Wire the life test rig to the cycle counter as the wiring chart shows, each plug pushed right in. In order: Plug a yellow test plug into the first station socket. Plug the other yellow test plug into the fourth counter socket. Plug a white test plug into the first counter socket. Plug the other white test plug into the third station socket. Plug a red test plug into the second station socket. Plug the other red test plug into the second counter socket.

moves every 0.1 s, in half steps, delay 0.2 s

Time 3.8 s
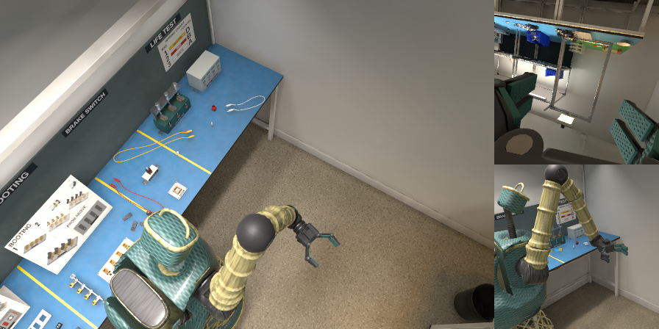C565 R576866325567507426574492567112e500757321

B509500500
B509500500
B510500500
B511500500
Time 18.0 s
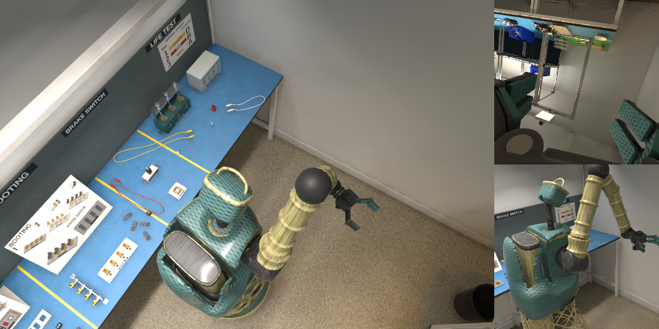C565 R623866369569507428572493569112e546757358

B542502540
R498498494 B533501532
B523501522
B512501511
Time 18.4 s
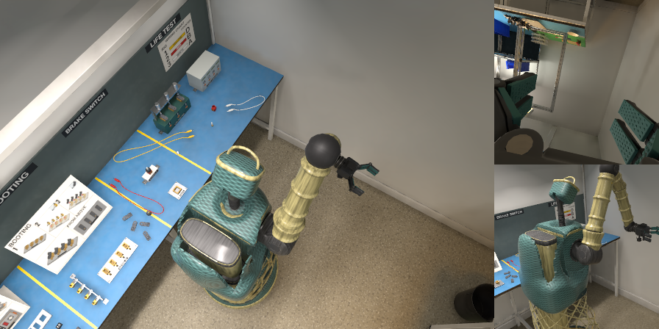C565 R631866408578507438562493578112e557757388

R497498492 B503501506
B500501509
B499501519
B499501528
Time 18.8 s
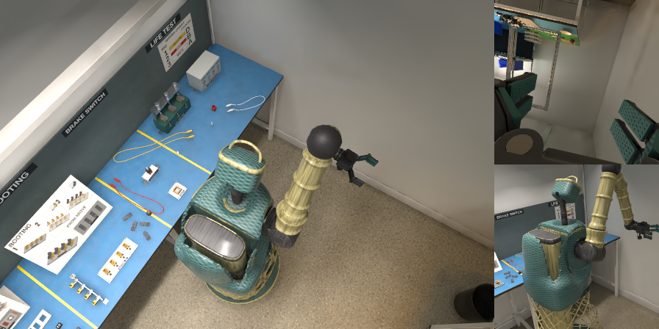C565 R632866415580507440560492580112e559757397

B500501536
R498498501 B500501544
B499501550
R499500503 B499501557
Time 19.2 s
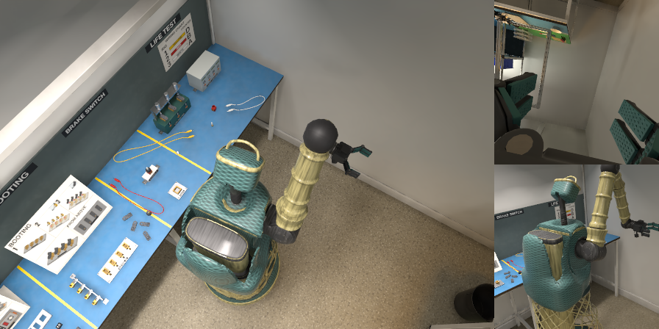C565 R627866429585507448552492585112e556757403

B500501564
B500501570
B500501573
R498498501 B499501576
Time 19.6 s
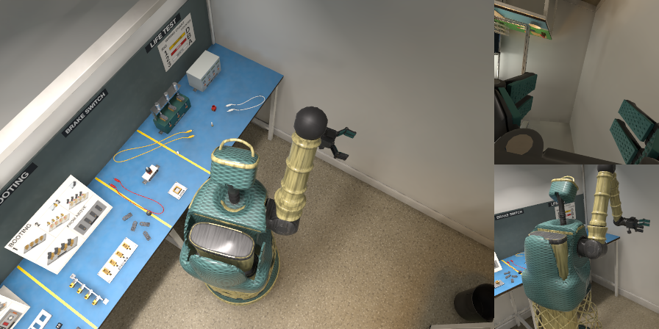C565 R613866455593507464537492593112e549757416

B499501580
B500501583
B500501582
R498500501 B499501583
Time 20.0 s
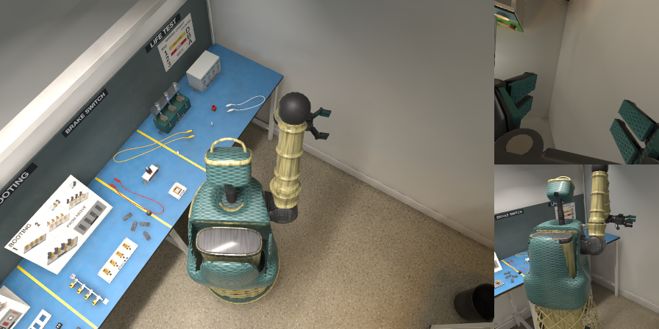C565 R589866485599507486514492599112e536757431

B499501582
B499501579
B499501576
B499501573
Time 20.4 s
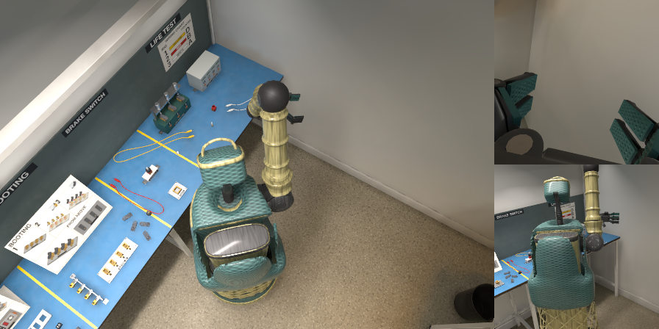C565 R556866509599507511489492599112e518757444

R501500497 B499501569
B499501563
B499501557
R502500499 B499501550
